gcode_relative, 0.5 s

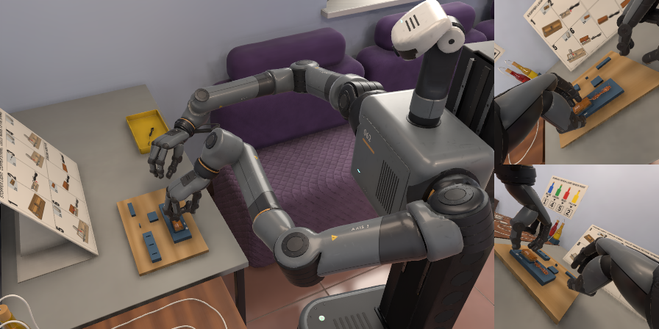R 599 -320 86, 35 49 -80, 67 47 58, 20, tips 17 28 124, 25 65 124, 6 65 124, -13 40 67. L 562 -172 67, 5 2 -100, -98 -18 -5, 29, tips 16 -25 123, 26 -71 126, 6 -70 125, -13 -40 67. Base. Camera 565 660 866, -16 -77 -62, -97 22 -2

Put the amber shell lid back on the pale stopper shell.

T1 G91 G1 X0.0 Y0.0 Z0.0 A0.0 B0.0 C0.0 S38.9
T1 M100 (thumb) -0.1 -10.8 0.0
T1 M100 (index) 1.5 11.9 0.0
T1 M100 (middle) 0.0 12.2 0.1
T2 G91 G1 X0.1 Y4.3 Z4.6 A-0.1 B-2.2 C-1.0 S46.6
T2 M100 (thumb) -0.1 11.9 0.0
T2 M100 (index) 0.9 -9.9 -0.1
T2 M100 (middle) 0.0 -12.0 0.1
